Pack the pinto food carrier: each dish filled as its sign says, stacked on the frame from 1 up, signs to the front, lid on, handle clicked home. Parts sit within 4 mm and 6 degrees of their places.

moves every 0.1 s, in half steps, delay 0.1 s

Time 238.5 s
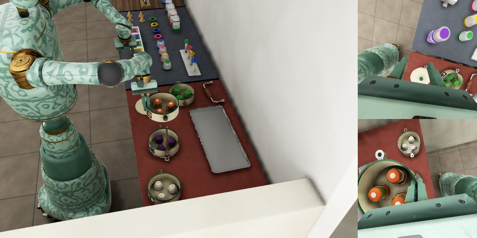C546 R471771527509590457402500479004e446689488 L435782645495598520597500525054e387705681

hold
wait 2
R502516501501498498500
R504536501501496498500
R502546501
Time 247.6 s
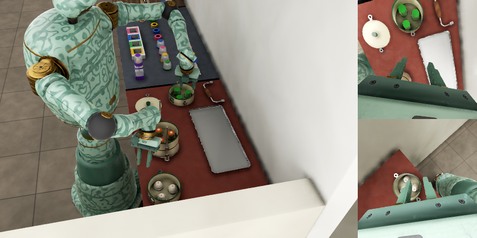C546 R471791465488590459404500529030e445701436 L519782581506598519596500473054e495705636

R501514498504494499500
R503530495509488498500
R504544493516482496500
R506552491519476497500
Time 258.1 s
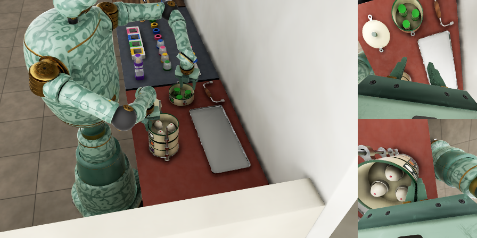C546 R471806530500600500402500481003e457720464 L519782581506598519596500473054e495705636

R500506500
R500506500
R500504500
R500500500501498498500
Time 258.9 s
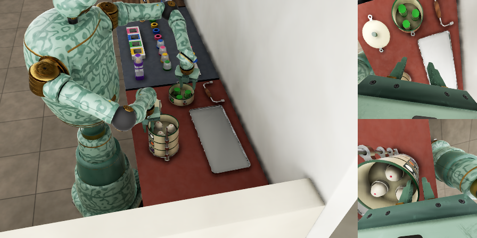C546 R471808530500600501402500480024e457721465 L519782581506598519596500473054e495705636

hold
hold
R500476500 L490514516500496500476
R499452496500500500530 L479532534500492500500
R499430481498500499500 L469548554502486501500
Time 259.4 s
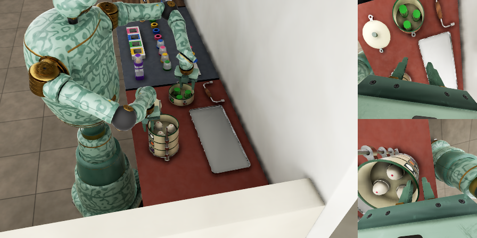C546 R471804530500600501402500480025e457720464 L518784583505598520597500475034e495706637

R499416465496498499500 L462560567502482499500
R499412448492496500500 L457566571502478499500
R500414438488492499500 L458568574502474501500
R501416434486492498500e488428458 L458568574502472501500
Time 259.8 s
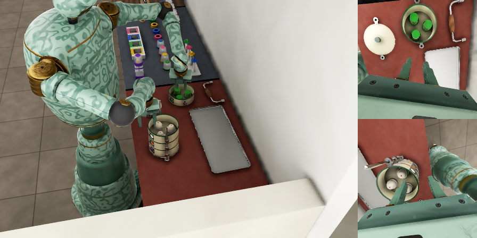C546 R471787521501600497402500478054e458707457 L510797597502598522599500489030e488711646

R502416430484492498500 L457568576502472499500
R500418430485492496500 L456568573502474499500
R500416430485490496500 L457566571502476501500
R500416428483490495500 L460562566502480501500
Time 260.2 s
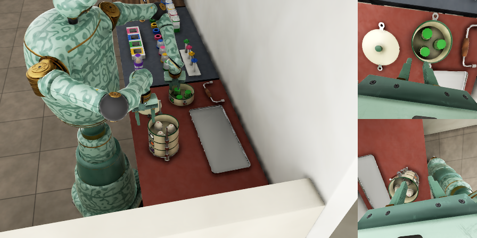C546 R472769506505599487404501472054e454691448 L501813613498597524600500509030e480716654

R502416428481490495500 L466554559502484501500
R502416430481490495500 L476538543500490500500
R502416428483490495500 L485522527500494500500
R502416428483490495500 L493510511
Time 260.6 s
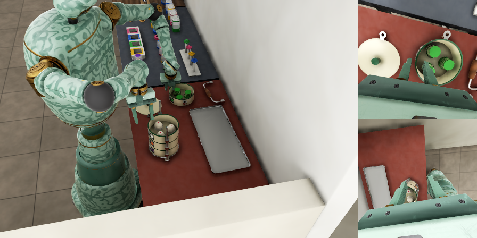C546 R472751491511596475407501464054e446674441 L495823624495597524598500520030e475719658

R502416428481490495500
R502416428481490493500
R502416430483490494500 L500498500
R502414430483490494500
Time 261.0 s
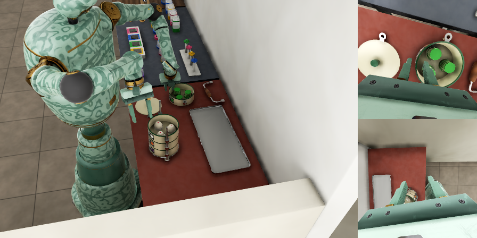C546 R473734476518592464410501457054e433660435 L495824625495597524598500520030e474719659

R502414430485492494500
R504414431486492492500
R504416431487492495500
R502422436489494495500
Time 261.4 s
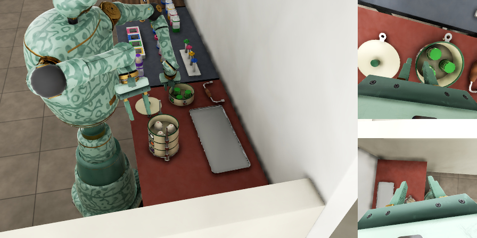C546 R474716461525586456413501451054e417651431 L495824625495597524598500520030e474719659

R500432444491496496500
R500450459493496496500
R503468474
R501484488496500499500
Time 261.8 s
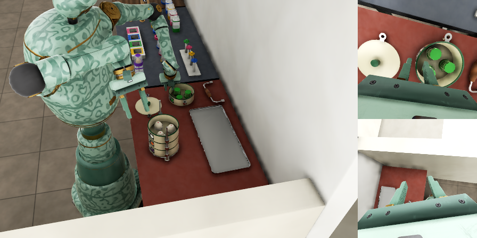C546 R474703451529583453415501448054e405648428 L494824625495597524598500520030e474719659

hold
hold
hold
L498516499
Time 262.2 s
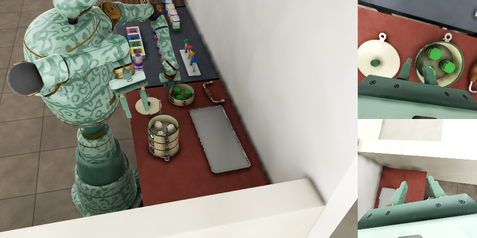C546 R474702450529583452415500448054e403648428 L495824625495597524598500520030e474719659

L498534499501498498500
R500500500 L498546499
L498546499
L498536499
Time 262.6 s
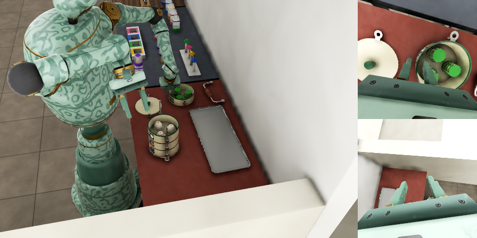C546 R474702450529582452415500448054e404648428 L494831625495597524598500521030e475723656

L500524500
L500512500
hold
hold
